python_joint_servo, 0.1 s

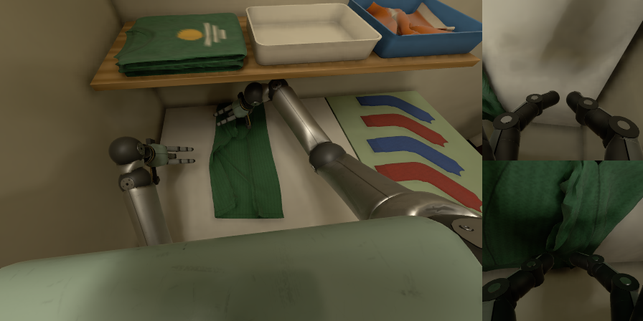R joints 47 10 -30 68 -63 -54 -15, 724 -49 830, 46 26 -85, -31 94 12, 16, tips 0 -19 144, 23 101 130, 0 15 145, -23 100 131. L joints -2 -9 9 130 -7 -100 -95, 501 244 852, 46 -4 -89, 1 100 -4, 7, tips 0 13 145, 23 -101 130, 0 -11 146, -23 -99 132. Torso joints 701. Base. Head -6 59. Camera 122 -7 1412, 51 -6 -86, -11 -99 0
right.servo_j([0.819, 0.182, -0.528, 1.189, -1.094, -0.943, -0.261])
right.gripper.move(0.016)
right.move_thumb(0.000, -0.019, 0.144)
right.move_index(0.023, 0.101, 0.130)
right.move_middle(0.000, 0.015, 0.145)
right.move_ring(-0.023, 0.100, 0.131)
left.servo_j([-0.031, -0.162, 0.157, 2.265, -0.115, -1.739, -1.664])
left.gripper.move(0.007)
left.move_thumb(0.000, 0.013, 0.145)
left.move_index(0.023, -0.101, 0.130)
left.move_middle(0.000, -0.011, 0.146)
left.move_ring(-0.023, -0.099, 0.132)
torso.move(0.701)
base.move(0.000, 0.000, 0.000)
head.move(-0.110, 1.026)

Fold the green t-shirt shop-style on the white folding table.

right.servo_j([0.872, 0.154, -0.548, 1.066, -1.035, -0.914, -0.312])
right.gripper.move(0.022)
right.move_thumb(0.000, -0.021, 0.145)
right.move_index(0.023, 0.102, 0.129)
right.move_middle(0.000, 0.019, 0.146)
right.move_ring(-0.023, 0.103, 0.128)
left.servo_j([-0.032, -0.163, 0.158, 2.265, -0.114, -1.740, -1.665])
left.move_index(0.023, -0.103, 0.129)
left.move_ring(-0.023, -0.102, 0.129)
